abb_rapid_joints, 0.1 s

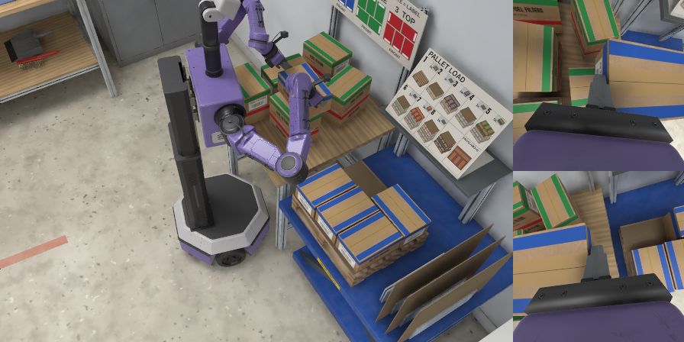R joints 103 65 102 137 50 97 32, 450 -153 354, 59 18 -79, 24 -97 -4, 0. L joints 110 43 100 142 41 115 67, 383 72 352, 62 -9 -78, 7 -98 17, 0. Torso joints 684. Base. Camera -120 -1395 1705, 14 58 -80, 97 -25 -2
T_ROB_R: MoveAbsJ [103.3,65.0,102.1,136.8,50.4,97.0,31.5], vmax, fine, tool0;
T_ROB_R: g_MoveTo 0.0;
T_ROB_L: MoveAbsJ [110.0,43.5,100.4,141.7,41.0,114.5,67.2], vmax, fine, tool0;
T_ROB_L: g_MoveTo 0.0;
Set_torso [683.7];
Set_base [0.0,0.0,0.0];

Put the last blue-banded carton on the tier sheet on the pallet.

T_ROB_R: MoveAbsJ [103.6,64.3,102.5,137.0,50.7,97.4,32.3], vmax, fine, tool0;
T_ROB_R: g_MoveTo 5.0;
T_ROB_L: MoveAbsJ [109.7,43.5,101.3,142.0,40.6,113.3,67.5], vmax, fine, tool0;
T_ROB_L: g_MoveTo 0.5;
Set_base [-1.1,0.0,-0.7];
